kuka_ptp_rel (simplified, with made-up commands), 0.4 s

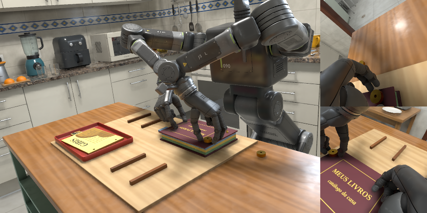R joints 114 35 -123 122 -136 33 -70, 431 -2 56, -13 46 -88, 96 28 1, 31, tips 17 15 124, 16 78 125, 6 44 72, -10 40 64, -21 39 58. L joints 113 16 -121 85 103 -103 169, 483 167 58, 0 0 -100, 31 -95 0, 31, tips 15 -24 124, 23 -70 125, 7 -69 125, -10 -40 66, -22 -39 59. Torso joints 240. Base. Camera 1058 671 395, -61 -74 -29, -75 65 -12

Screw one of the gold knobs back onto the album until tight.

R: PTP_REL {A1 -0.49, A2 -0.05, A3 -0.04, A4 -0.22, A5 -0.41, A6 -0.07, A7 0.11}
R: GRIP(31.7)
L: PTP_REL {A1 2.57, A2 -3.24, A3 -6.73, A4 -3.93, A5 8.90, A6 3.41, A7 2.80}
L: GRIP(30.8)
SET_torso({t1 2.0})
